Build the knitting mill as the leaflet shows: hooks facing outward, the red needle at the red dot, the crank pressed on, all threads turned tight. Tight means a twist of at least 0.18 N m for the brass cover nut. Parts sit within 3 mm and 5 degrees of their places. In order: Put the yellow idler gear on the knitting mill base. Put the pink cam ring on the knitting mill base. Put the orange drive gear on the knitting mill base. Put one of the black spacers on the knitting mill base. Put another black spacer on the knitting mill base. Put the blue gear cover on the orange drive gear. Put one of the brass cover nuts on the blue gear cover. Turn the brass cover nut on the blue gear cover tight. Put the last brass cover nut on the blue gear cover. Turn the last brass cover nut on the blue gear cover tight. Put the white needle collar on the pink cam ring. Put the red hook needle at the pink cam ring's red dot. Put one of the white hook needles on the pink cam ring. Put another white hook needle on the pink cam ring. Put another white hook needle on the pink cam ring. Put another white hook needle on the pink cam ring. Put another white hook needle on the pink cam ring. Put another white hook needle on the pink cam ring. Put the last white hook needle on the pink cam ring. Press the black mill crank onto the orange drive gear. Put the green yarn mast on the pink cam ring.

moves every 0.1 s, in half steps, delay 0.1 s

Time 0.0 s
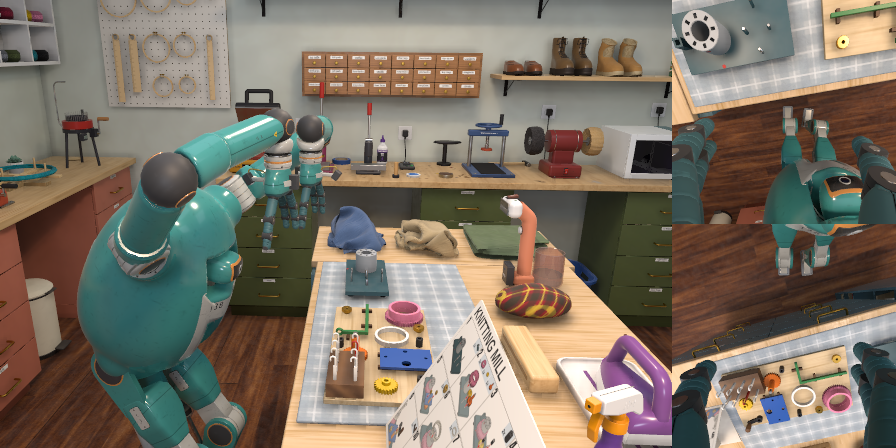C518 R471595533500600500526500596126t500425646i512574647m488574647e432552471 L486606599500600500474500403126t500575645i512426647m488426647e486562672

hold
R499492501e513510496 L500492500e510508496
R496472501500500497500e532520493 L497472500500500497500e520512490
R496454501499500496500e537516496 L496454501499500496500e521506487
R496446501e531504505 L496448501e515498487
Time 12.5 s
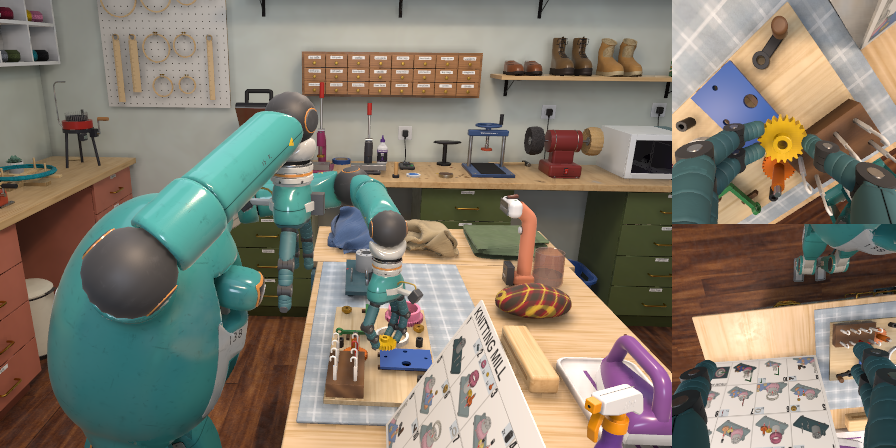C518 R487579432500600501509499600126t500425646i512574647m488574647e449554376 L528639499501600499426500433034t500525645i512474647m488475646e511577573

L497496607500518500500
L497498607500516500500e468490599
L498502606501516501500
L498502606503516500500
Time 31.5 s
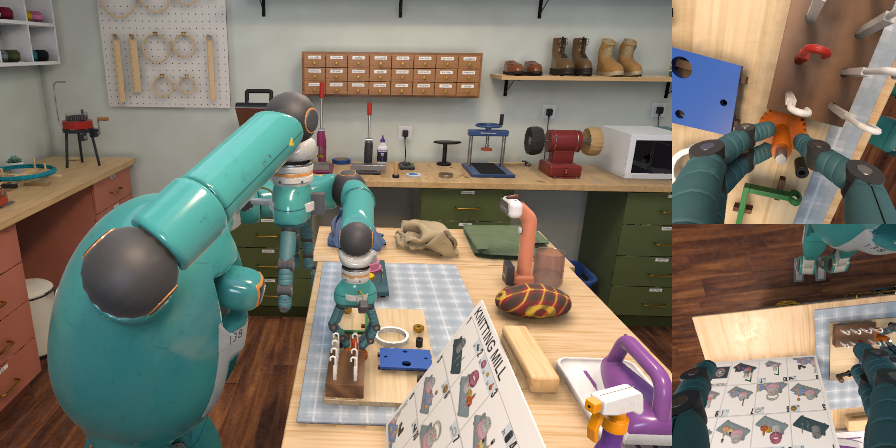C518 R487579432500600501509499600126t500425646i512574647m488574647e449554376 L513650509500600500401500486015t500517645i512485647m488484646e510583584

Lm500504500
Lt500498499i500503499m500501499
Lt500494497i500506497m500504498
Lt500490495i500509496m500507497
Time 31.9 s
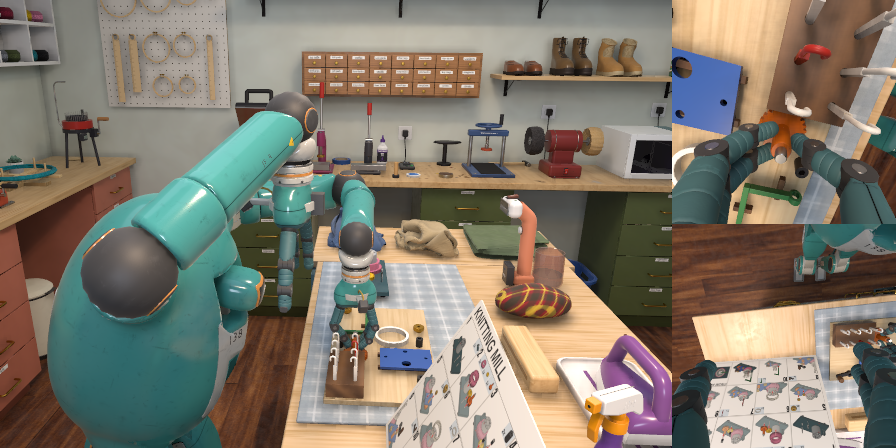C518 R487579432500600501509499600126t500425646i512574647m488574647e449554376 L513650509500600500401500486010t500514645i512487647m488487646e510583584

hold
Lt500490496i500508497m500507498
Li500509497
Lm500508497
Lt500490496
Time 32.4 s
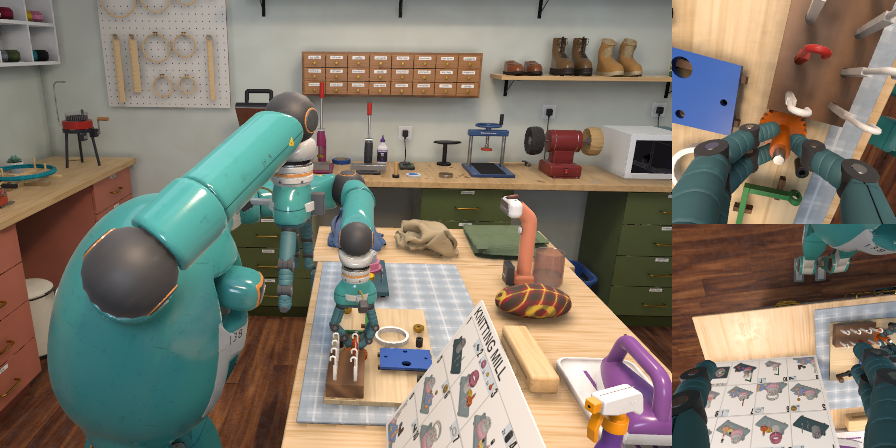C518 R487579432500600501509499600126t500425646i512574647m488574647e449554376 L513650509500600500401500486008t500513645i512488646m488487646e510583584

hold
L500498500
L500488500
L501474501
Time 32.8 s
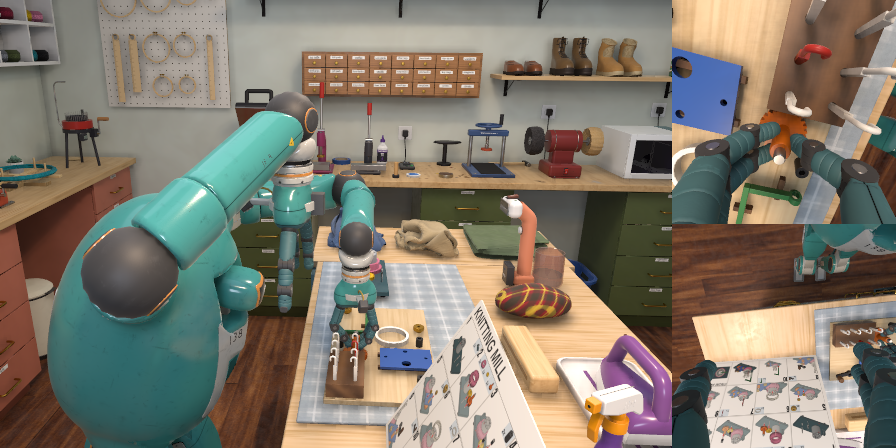C518 R487579432500600501509499600126t500425646i512574647m488574647e449554376 L513650509500600500401500486008t500513645i512488646m488488646e510583584

L501456510
L503442524501500499500
L507452556
L509472586e464476580
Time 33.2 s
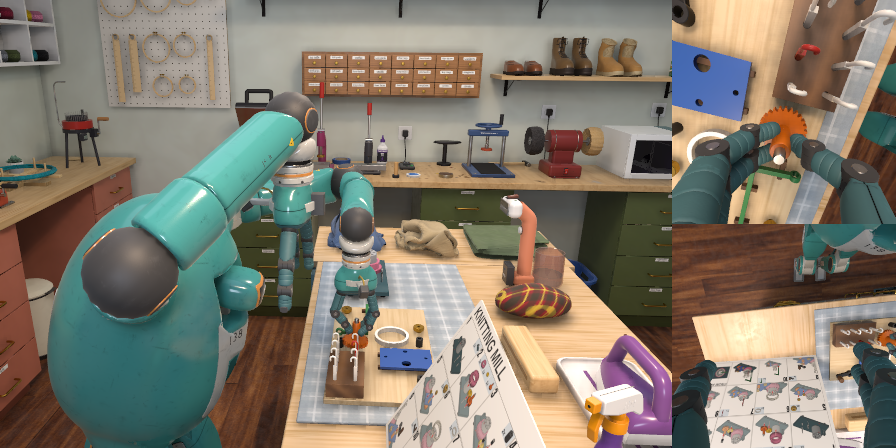C518 R487579432500600501509499600126t500425646i512574647m488574647e449554376 L514640513501600500401501486008t500513645i512488646m488488646e507577590

L510488601e454484590
L510494601e448492589
L511498600501500499500e443494583
L511502600e439492576
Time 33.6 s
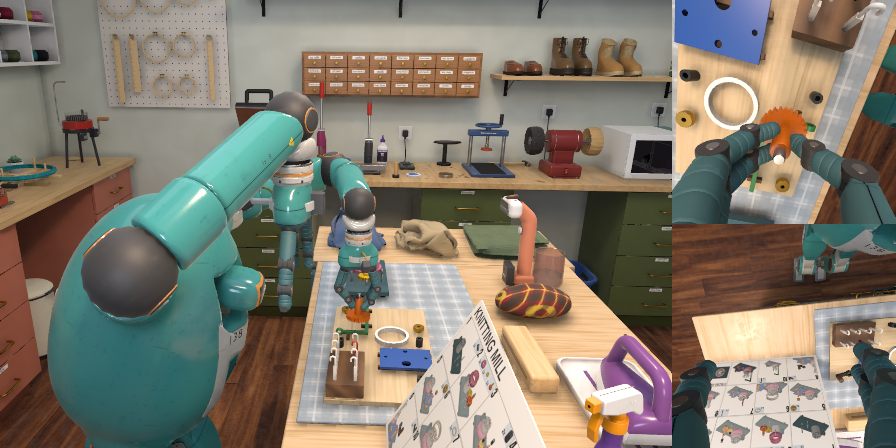C518 R487579432500600501509499600126t500425646i512574647m488574647e449554376 L516637535501600500401501486008t500513645i512488646m488488646e496574610

L511500600
L511502600500498500500
L513500601
L513500598501500499500
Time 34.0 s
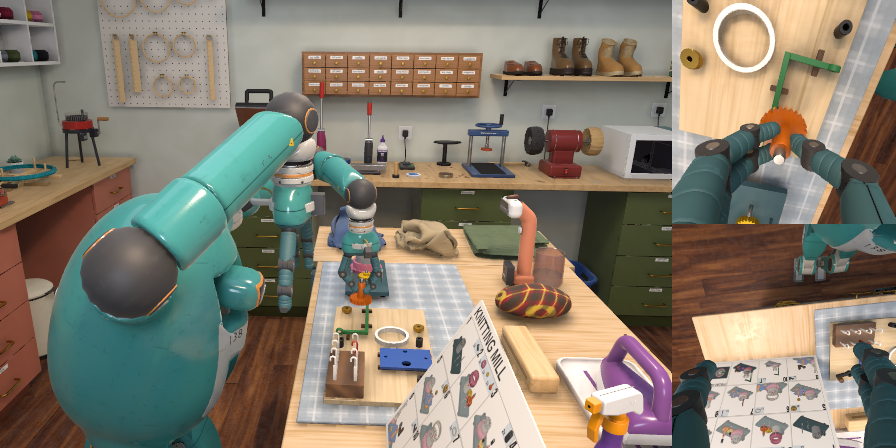C518 R487579432500600501509499600126t500425646i512574647m488574647e449554376 L519637558502600500401502485008t500513645i512488646m488488646e480573625

L513500598
L511500600501498499500
L511500600500498497500
L513500598
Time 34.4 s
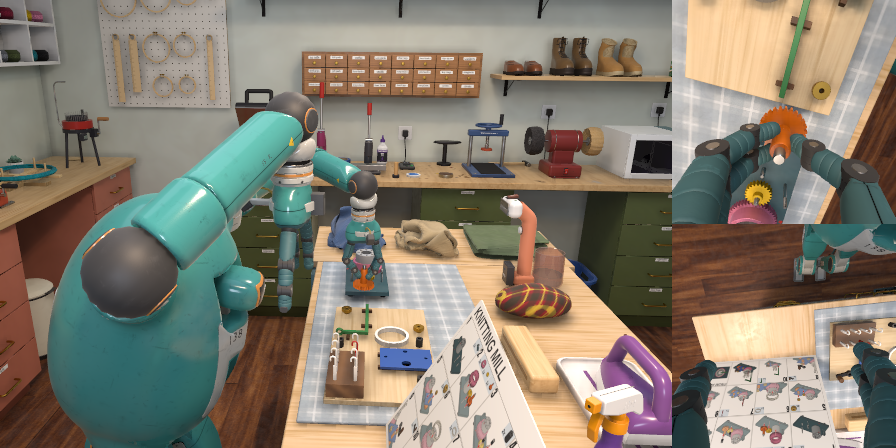C518 R487579432500600501509499600126t500425646i512574647m488574647e449554376 L521637580503600501401503484008t500513645i512488646m488488646e465571633

L511504590
L509508576501500499500
L506516548
L503520519
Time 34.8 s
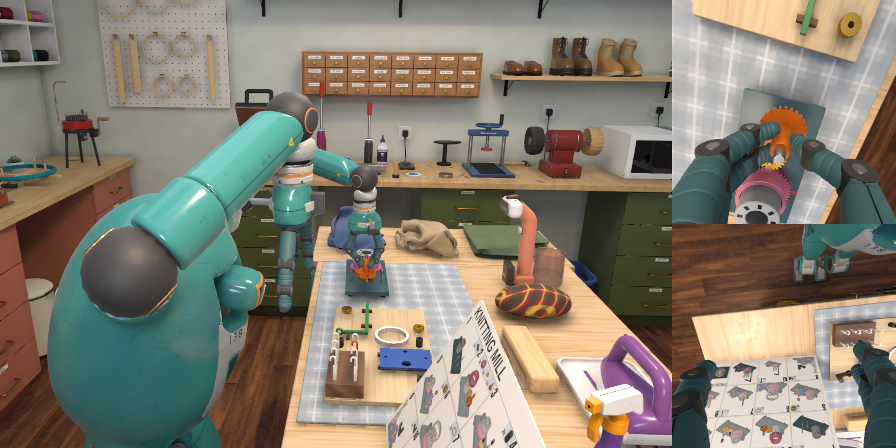C518 R487579432500600501509499600126t500425646i512574647m488574647e449554376 L523639599504600501401504484008t500513645i512488646m488488646e457569636

L500514503
hold
hold
hold
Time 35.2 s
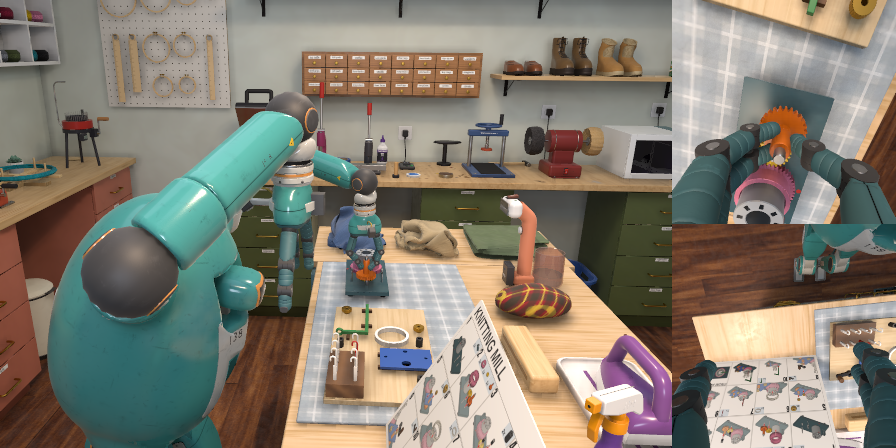C518 R487579432500600501509499600126t500425646i512574647m488574647e449554376 L523641600504600501401504484008t500513645i512488646m488488646e457570636

L501502499
L504506499499500499500
L506510497496500498500
L501510499
L500512500
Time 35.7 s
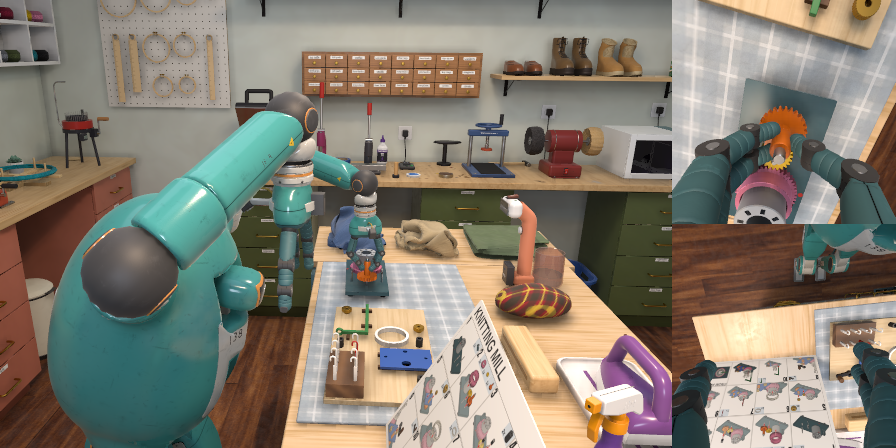C518 R487579432500600501509499600126t500425646i512574647m488574647e449554376 L524643599505600500401505484008t500513645i512488646m488488646e457570636

L500512500
L500510500
L500510500
L500512500
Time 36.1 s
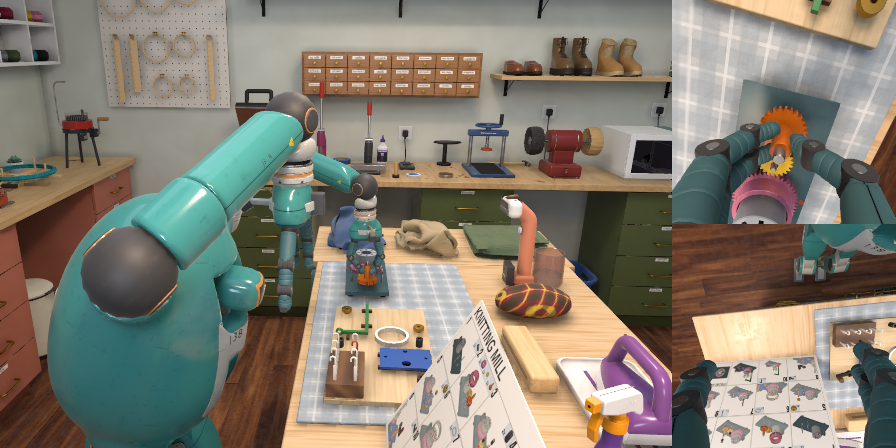C518 R487579432500600501509499600126t500425646i512574647m488574647e449554376 L524645599505600500401505485008t500513645i512488646m488488646e458571636

L500510500
L500508500
L500506500
hold
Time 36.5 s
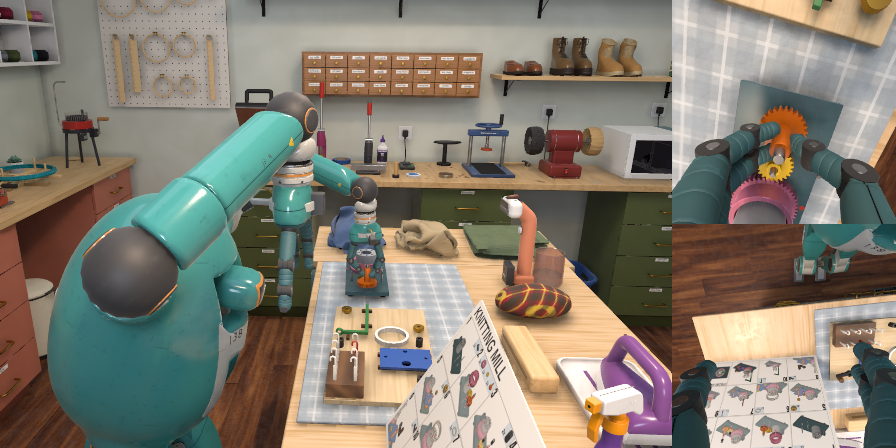C518 R487579432500600501509499600126t500425646i512574647m488574647e449554376 L524647599505600500401505485008t500513645i512488646m488488646e458571636

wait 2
Lt500495498i500505498m500504499
Lt500501500i500501500m500501500
Lt500502500i500498500m500498500
Lt500503500i500497500m500497500
Lt500503500i500496500m500496500
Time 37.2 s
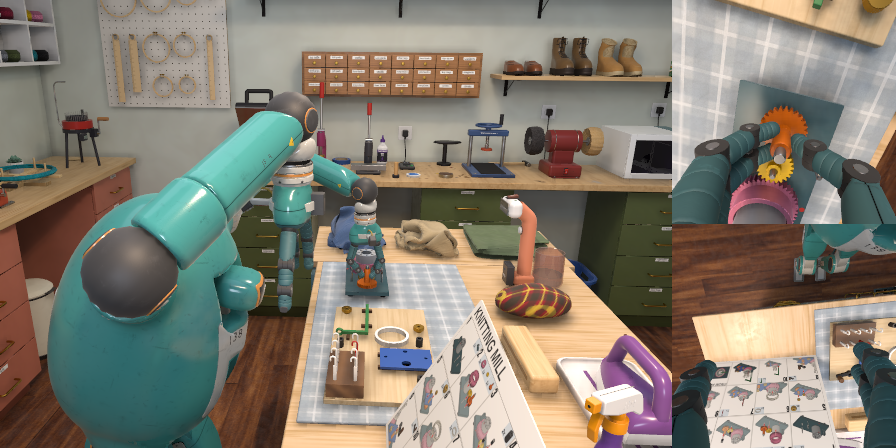C518 R487579432500600501509499600126t500425646i512574647m488574647e449554376 L524647599505600500401505485011t500515645i512487647m488487646e458571636

Lt500505500i500493500m500494500
Lt500505500
hold
hold
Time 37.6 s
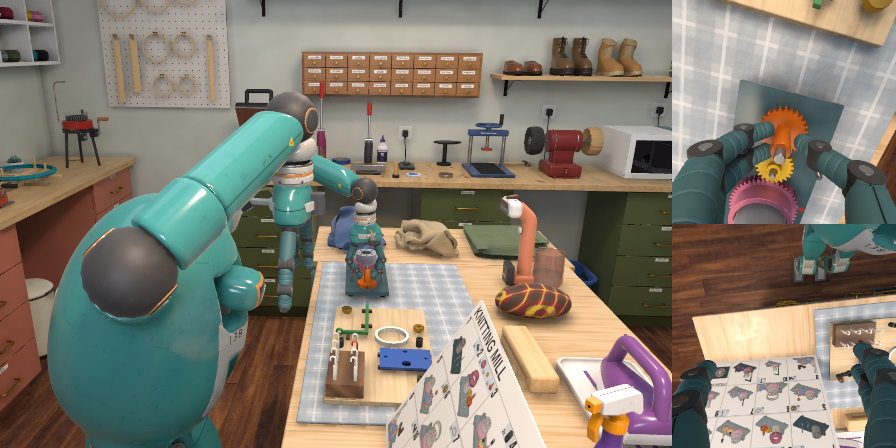C518 R487579432500600501509499600126t500425646i512574647m488574647e449554376 L524647599505600500401505485022t500520645i512481647m488481646e458571636

hold
L500494500t500501501
L500480500
L500456500
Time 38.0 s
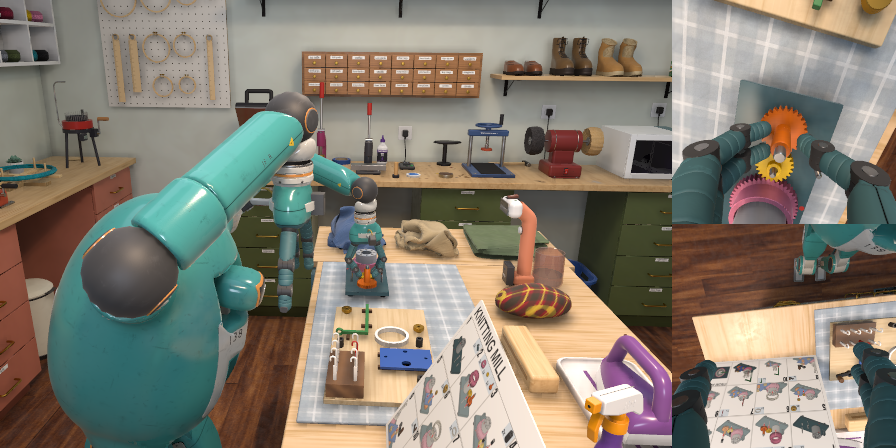C518 R487579432500600501509499600126t500425646i512574647m488574647e449554376 L524646599505600500401505485025t500522646i512480647m488480646e458571636

L500430500
L494428481t500497499i500502499
L486448445501498501500t500492497i500505498m500504499
L479478417501496501500t500497499i500502500m500501500e533496486
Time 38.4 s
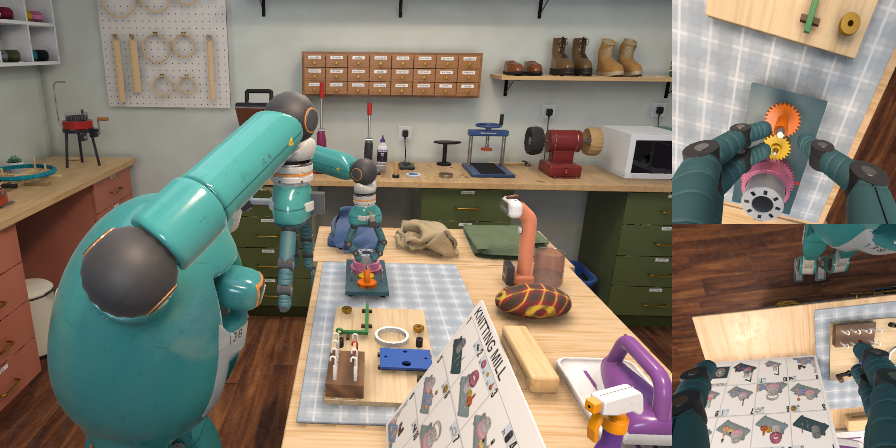C518 R487579432500600501509499600126t500425646i512574647m488574647e449554376 L523632594505600500401505484021t500519645i512481646m488480646e458569635

Re499502499 L477504402501494501500t500494498i500505499m500505499e546502483
L476520398500494503500t500503501i500498501m500499501e558510478
L474532399498494504500e565520474
L477522400500494500500t500504502e567516467
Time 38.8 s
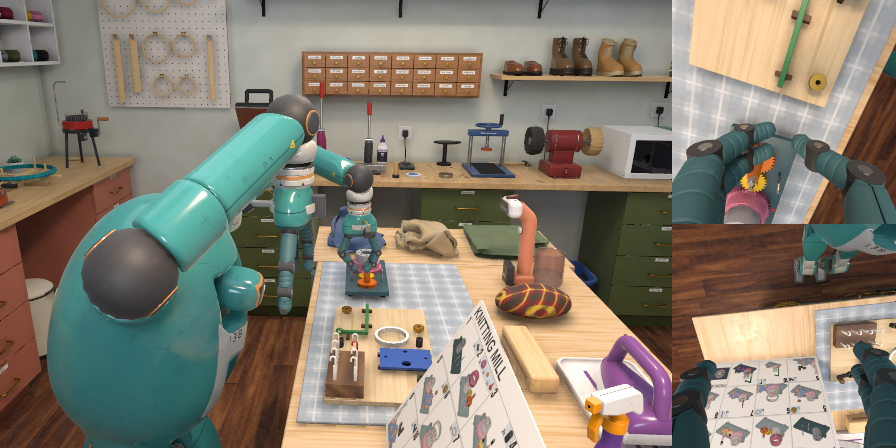C518 R487579432500600501509499600126t500425646i512574647m488574647e450554376 L518635572503600500402503479018t500518644i512483646m488482646e470570631

L475528397500494503500e576516456
L476528398500494503500
L476530398500494503500
L476528398499492501500
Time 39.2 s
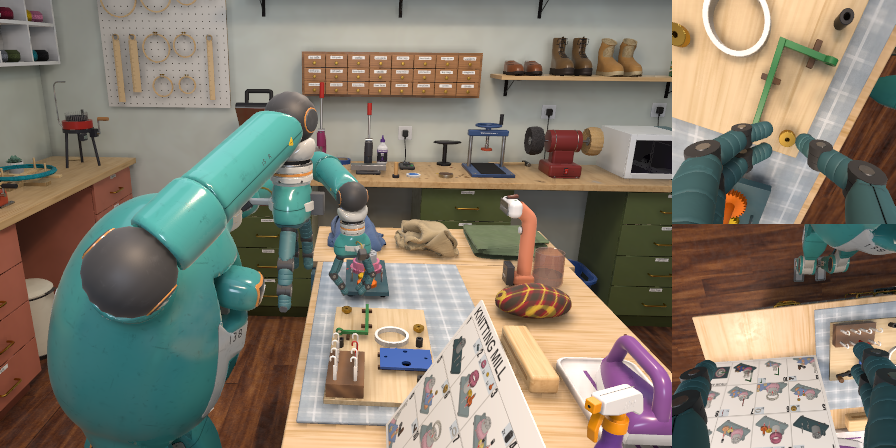C518 R487579432500600501509499600126t500425646i512574647m488574647e449554376 L512641549502600501403502475022t500520646i512481646m488481647e488575619

L476528398499492501500
L477526402499494501500e565520417
L479524411499496501500e554516419
L483520427500496500500
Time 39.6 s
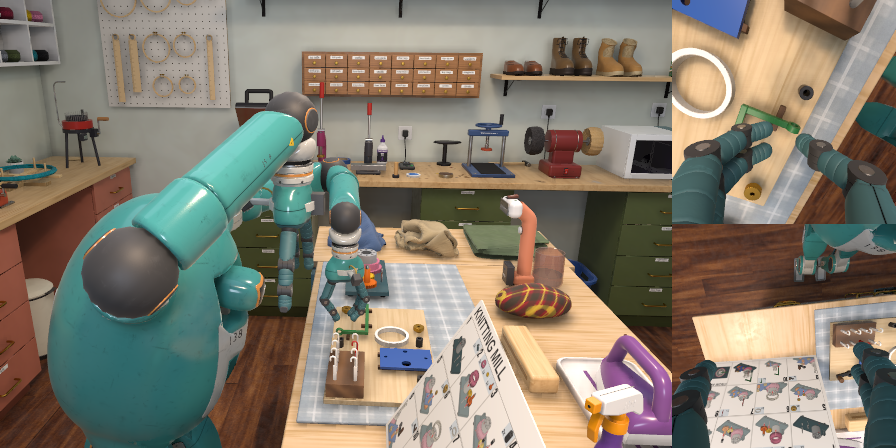C518 R487579432500600501509499600126t500425646i512574647m488574647e449554376 L507647527501600500404501471022t500520646i512481646m488481647e502580601

L487514453
L494506476499498501500
L498502491
hold
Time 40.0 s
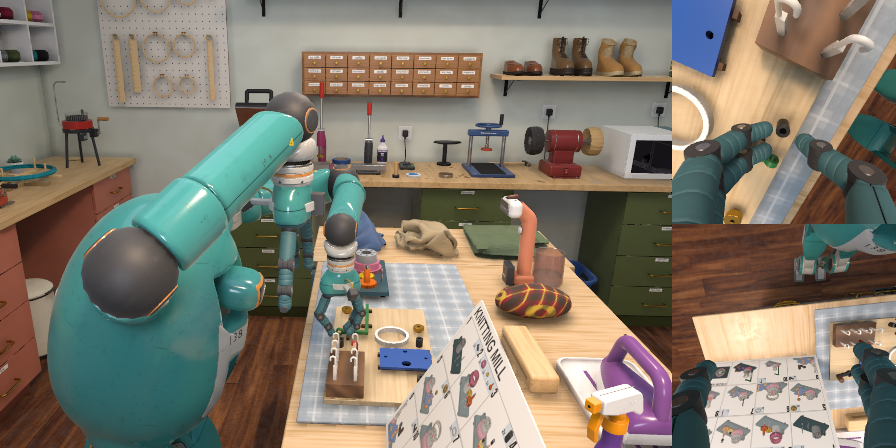C518 R487579432500600501509499600126t500425646i512574647m488574647e449554376 L505649520500600501405500469022t500520646i512481646m488481647e506582594

hold
L500512500
L500526500
L500530500
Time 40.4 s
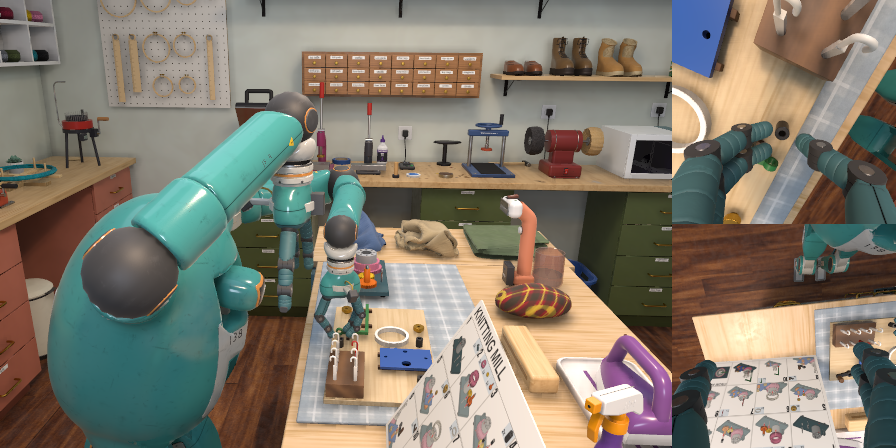C518 R487579432500600501509499600126t500425646i512574647m488574647e449554376 L505652520500600500405500469022t500520646i512481646m488481647e506583594

L501528499
L500516500
hold
L500500500
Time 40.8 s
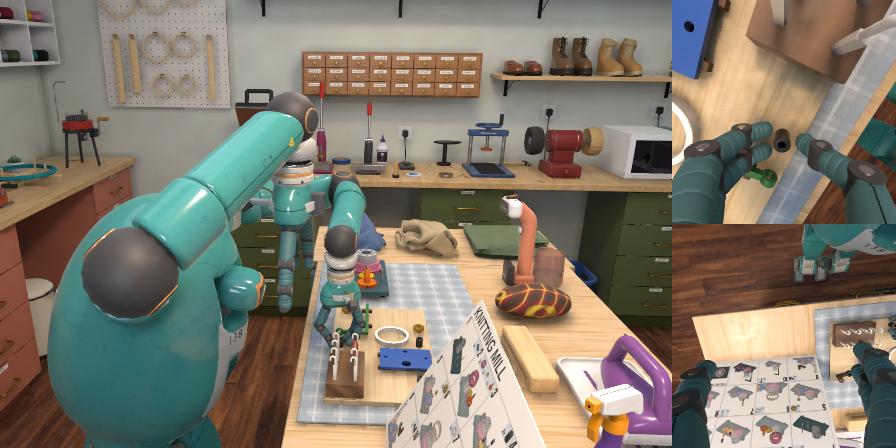C518 R487579432500600501509499600126t500425646i512574647m488574647e449554376 L505655520500600500405500469022t500520646i512481646m488481647e506586594

Lt500495500i500503500m500504500
Lt500494500i500504500m500505500
Li500504500m500505500
Lt500494500i500504500m500505500
Lt500494500i500504500m500505500
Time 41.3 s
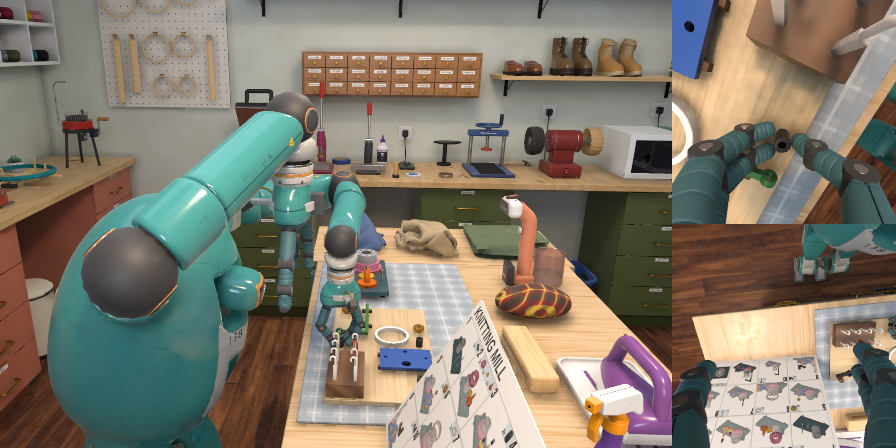C518 R487579432500600501509499600126t500425646i512574647m488574647e449554376 L505655520500600500405500469012t500514646i512485646m488486647e506586594

Lt500494500i500504500m500505500
Lt500499500i500505500m500502500
Lt500497498i500501499m500502499
Lt500493496i500504498m500505497
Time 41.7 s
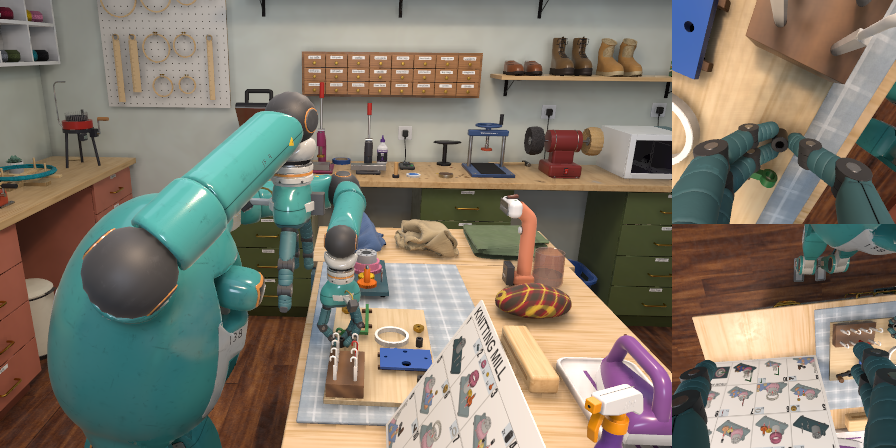C518 R487579432500600501509499600126t500425646i512574647m488574647e449554376 L505655520500600500405500469007t500511647i512487647m488488647e506586594

Lt500488494i500506497m500508496
Lt500488495i500508497m500509497
Lm500508497
Lt500490496
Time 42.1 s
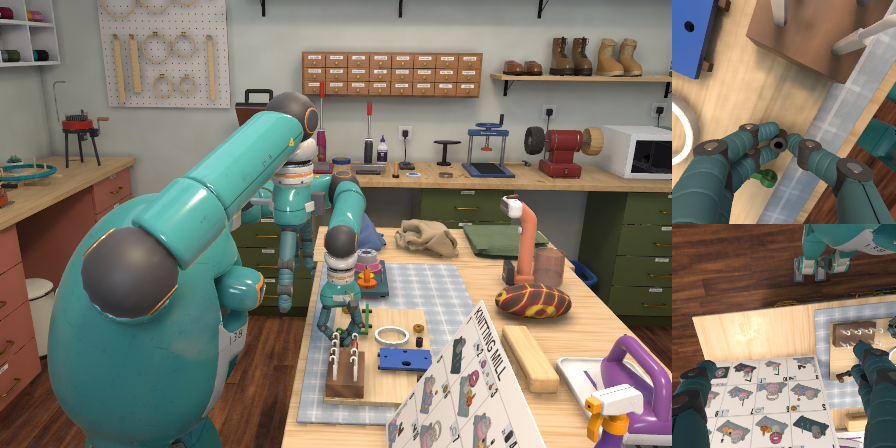C518 R487579432500600501509499600126t500425646i512574647m488574647e449554376 L505655520500600500405500469004t500509645i512487646m488489646e506586594

Lm500509497
hold
L500498500
L500486500
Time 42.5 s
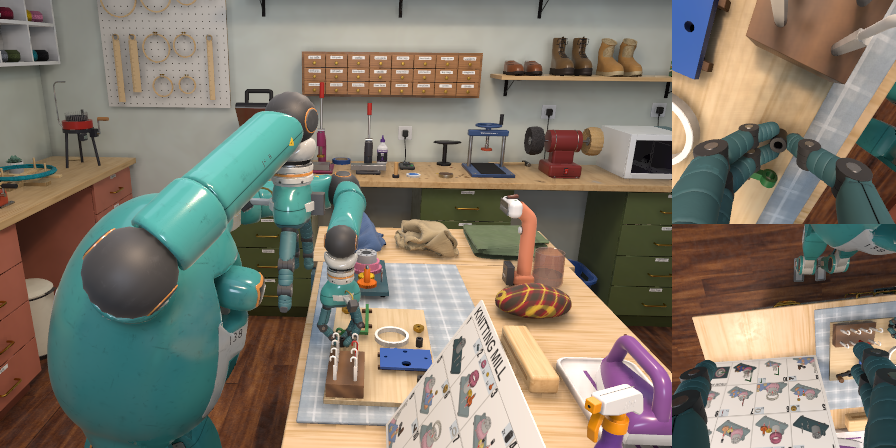C518 R487579432500600501509499600126t500425646i512574647m488574647e449554376 L505655520500600500405500469004t500509645i512487646m488489647e506586594

L500470503
L506450516500494497500
L512438535500488497500
L522450564501478499500
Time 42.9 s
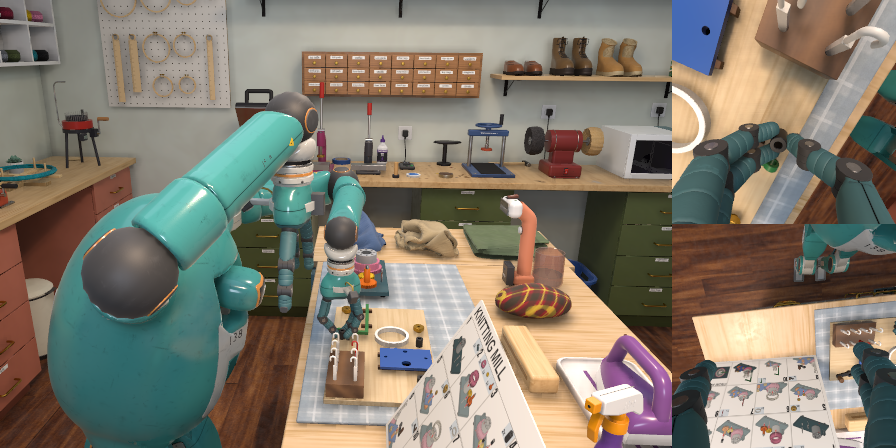C518 R487579432500600501509499600126t500425646i512574647m488574647e449554376 L506647522501600500406501466004t500509645i512487646m488489647e504580598

L532470590501468499500e447470579
L537484601501462499500e439474582
L538488603501462499500
L537492601501462499500
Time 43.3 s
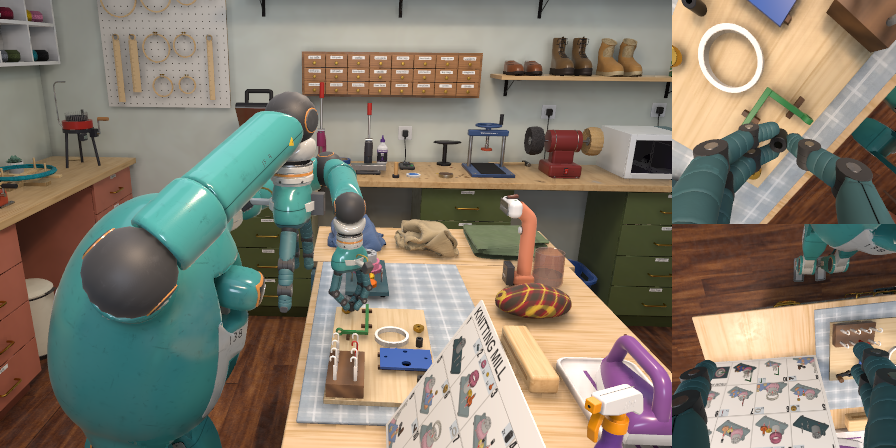C518 R487579432500600501509499600126t500425646i512574647m488574647e449554376 L513641542502600501417502444004t500509645i512487646m488489647e491575615

L537492601503462497500
L538494603503464497500
L538494603501464499500
L538492603501462499500
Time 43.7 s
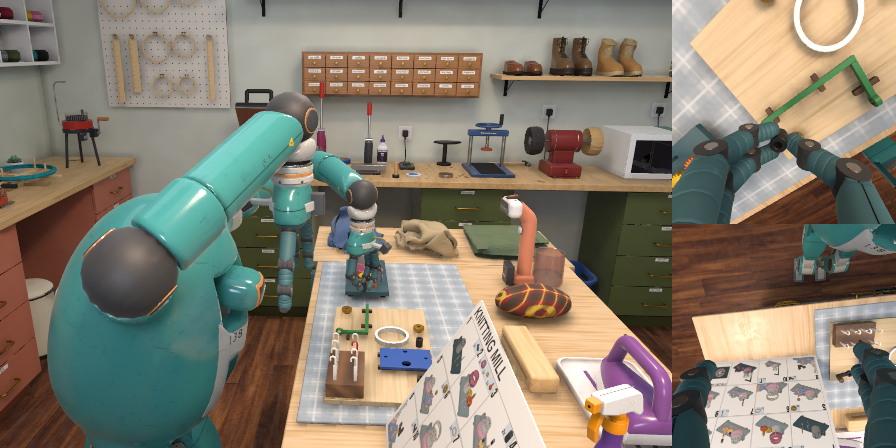C518 R487579432500600501509499600126t500425646i512574647m488574647e449554376 L522639565503600503436504423004t500509645i512488646m488489647e478573626

L538492603503462497500
L540492601504462499500
L538494600504464499500
L536496594504466499500e483492508
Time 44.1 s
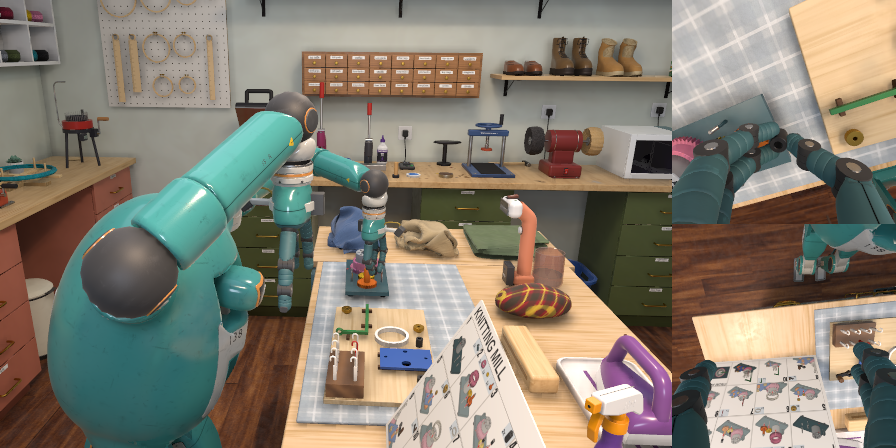C518 R487579432500600501509499600126t500425646i512574647m488574647e449554376 L530637588502600506461506408004t500509645i512488646m488489647e470572631

L532502584503470497500
L521512551501480499500
L509520522
L503514506
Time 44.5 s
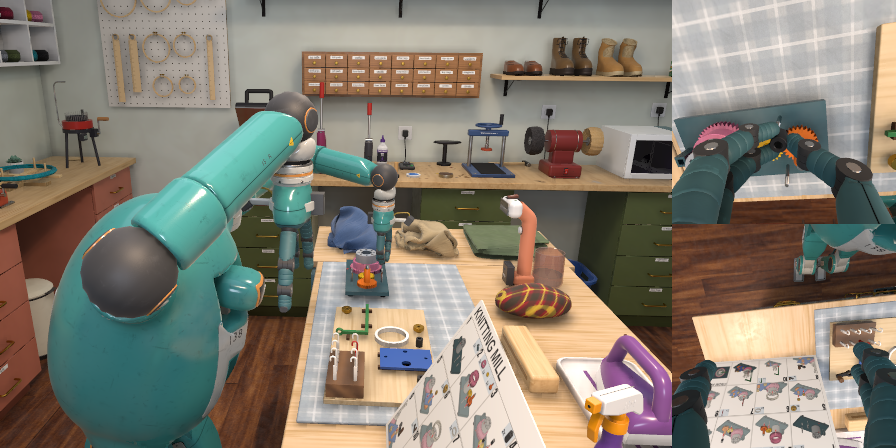C518 R487579432500600501509499600126t500425646i512574647m488574647e449554376 L535639603501600508479508403004t500509645i512488646m488489647e468572632

L500504500501500499500
L500500500
L500500500
hold
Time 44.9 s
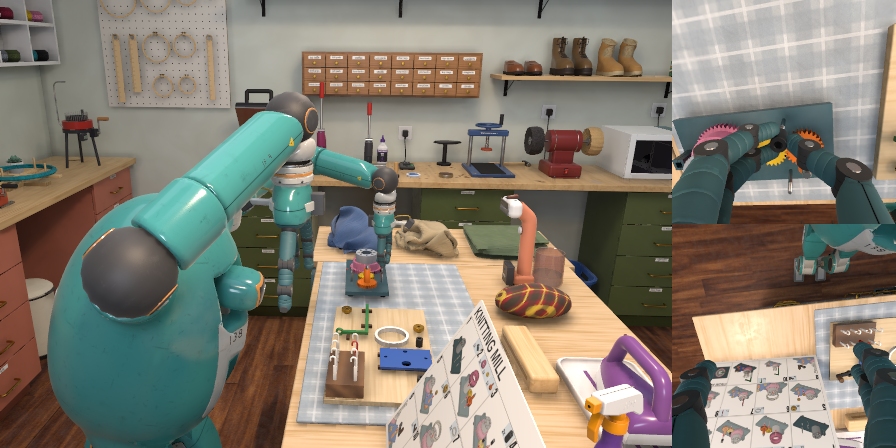C518 R487579432500600501509499600126t500425646i512574647m488574647e449554376 L536640604501600508479508403004t500509645i512488646m488489647e468572632

L500504500
L499510501499500501500t500491497i500508497m500509496
L497512500500500503500
L497510500
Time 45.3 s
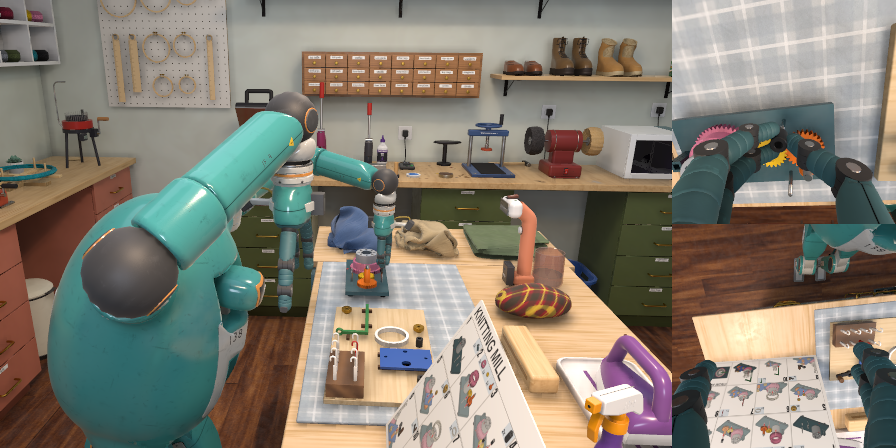C518 R487579432500600501509499600126t500425646i512574647m488574647e449554376 L535642604501600508479508403004t500510646i512488646m488489646e468573632

L500510500
L500512500
L500512500
L500512500
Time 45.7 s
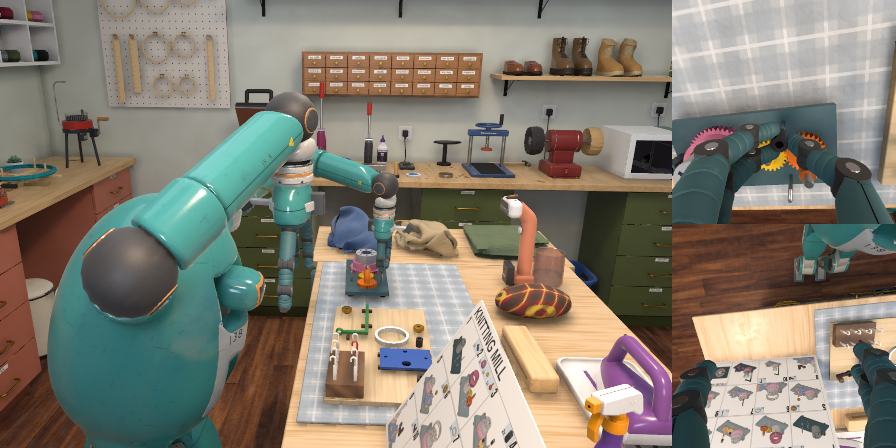C518 R487579432500600501509499600126t500425646i512574647m488574647e449554376 L535644604500600508479508403004t500510646i512488646m488489646e469573632

L500512500
L500510500
L500510500
L500512500
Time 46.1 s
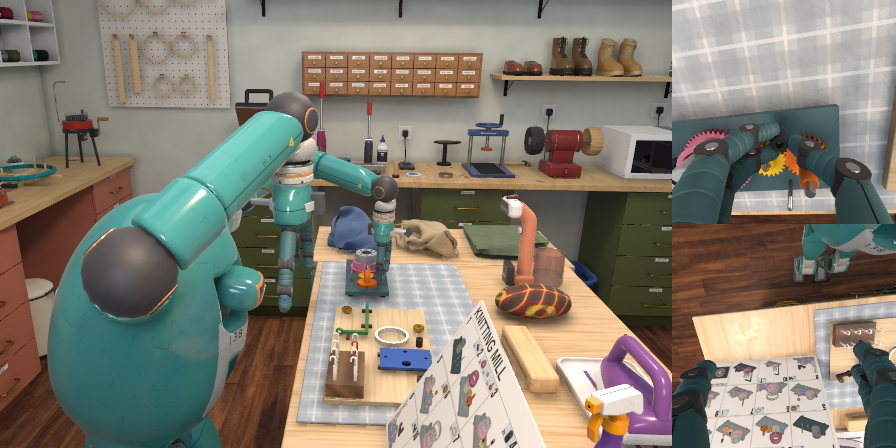C518 R487579432500600501509499600126t500425646i512574647m488574647e449554376 L535647604500600508479508403004t500510646i512488646m488489646e469574632

L500512500
L500510500
L500510500
L500512500
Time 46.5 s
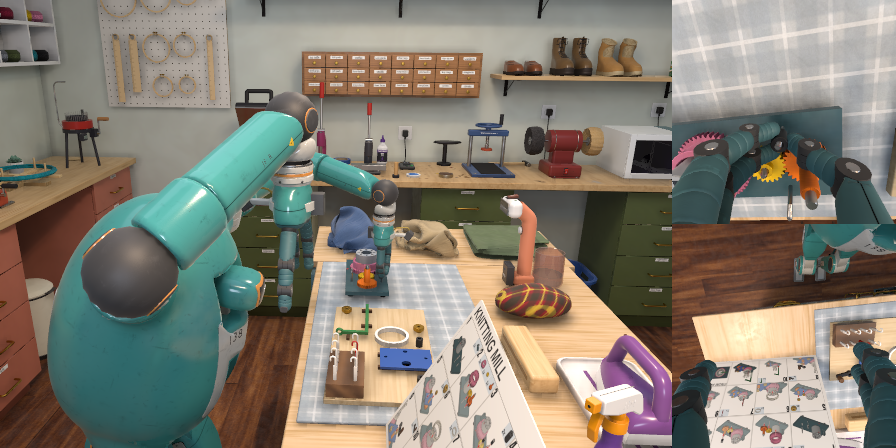C518 R487579432500600501509499600126t500425646i512574647m488574647e449554376 L535649604500600508479508403004t500510646i512488646m488489646e469575632

L500512500
L500510500
L500510500
L500510500
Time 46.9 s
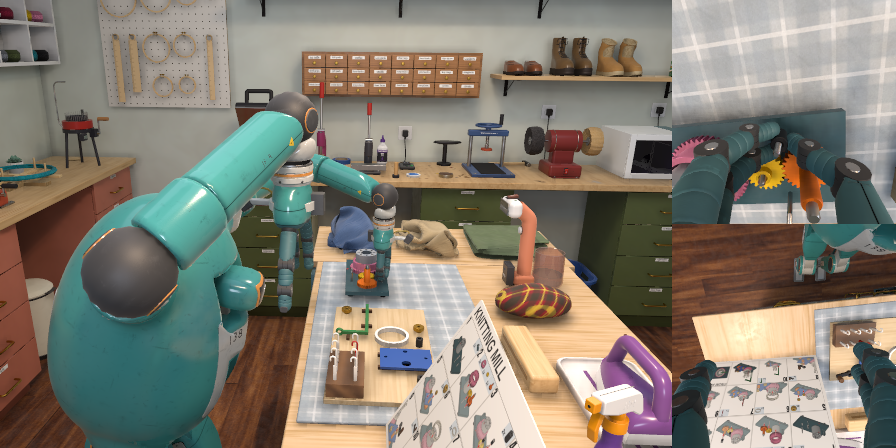C518 R487579432500600501509499600126t500425646i512574647m488574647e449554376 L535652604500600508479508403004t500510646i512488646m488489646e470576632

L500510500
hold
hold
hold
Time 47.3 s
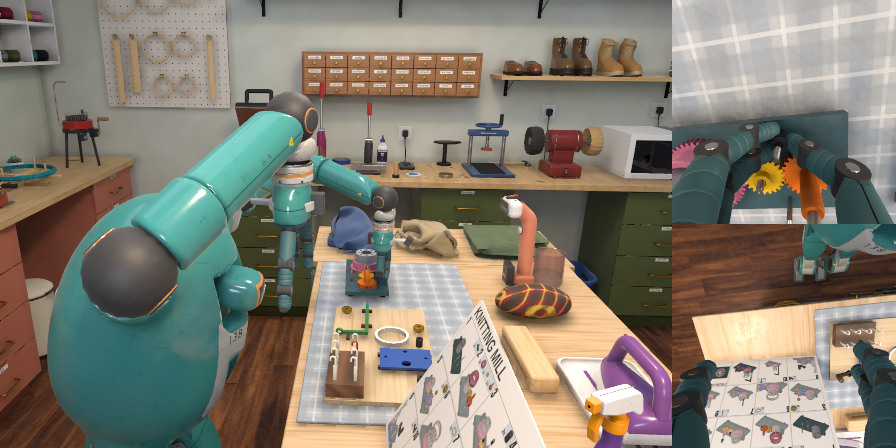C518 R487579432500600501509499600126t500425646i512574647m488574647e449554376 L535653604500600508479508403004t500510646i512488646m488489646e470576632

Lt500493497i500505498m500506498
Lt500498499i500502499m500502499
Lt500501500i500499500m500499500
Lt500502500i500498500m500498500
Lt500504500i500497500m500497500
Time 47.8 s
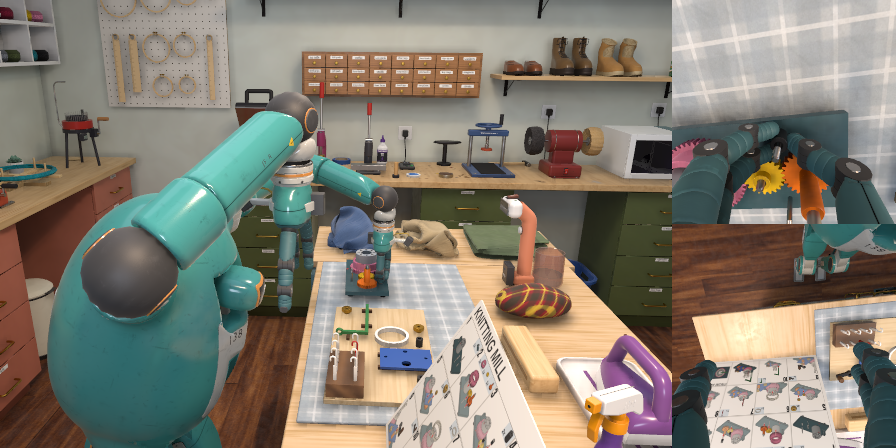C518 R487579432500600501509499600126t500425646i512574647m488574647e449554376 L535653604500600508479508403007t500511646i512487646m488488647e470576632

Lt500506500i500495500m500496500
Lt500508500i500494500m500494500
Lt500508500i500497500m500497500
Lt500507500i500501500
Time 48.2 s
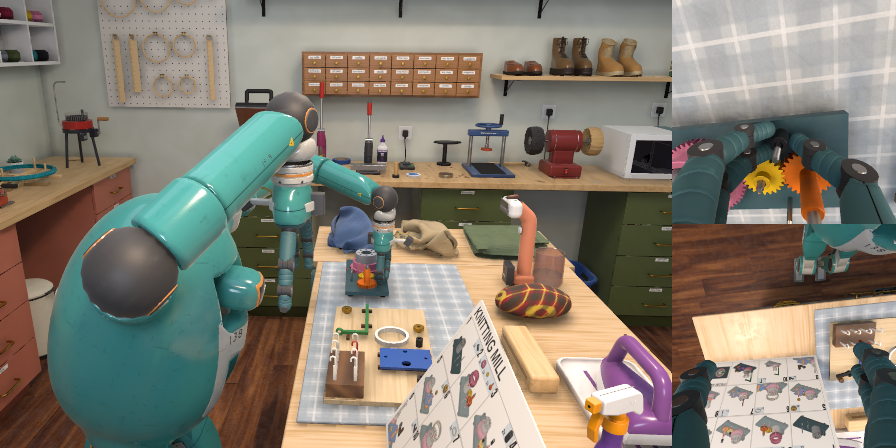C518 R487579432500600501509499600126t500425646i512574647m488574647e449554376 L535653604500600508479508403017t500516646i512482646m488483647e470576632

Li500502500
L500498500t500503500
L500486500
L501468499t500499500
